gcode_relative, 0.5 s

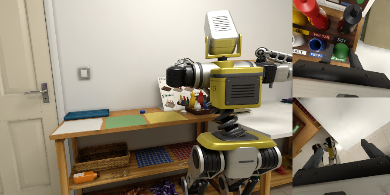R 260 -360 192, 0 0 -100, -26 -97 0, 110. L 425 -153 88, 36 8 -93, 21 -98 0, 42. Base. Camera -730 395 301, 99 -3 -15, -4 -100 -4

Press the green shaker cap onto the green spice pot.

T2 G91 G1 X1.1 Y0.0 Z-8.9 A0.0 B0.0 C0.0 S32.0
